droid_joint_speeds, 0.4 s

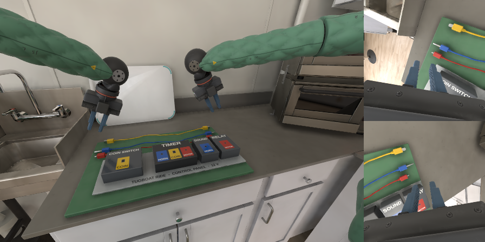R joints 146 49 -134 117 -75 101 59, 643 -370 173, -3 -46 -89, -13 -88 46, 24. L joints 139 22 -128 110 -62 90 70, 669 103 148, 3 46 -89, 6 -89 -46, 22. Torso joints 508. Camera 148 -35 388, 84 -31 -44, -34 -94 0

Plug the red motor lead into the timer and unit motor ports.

[-0.15, -0.11, -0.04, 0.08, -0.15, 0.01, 1.74, 0.78, -0.07, -0.11, -0.08, 0.03, -0.12, 0.03, 1.61, 0.80, 0.000]
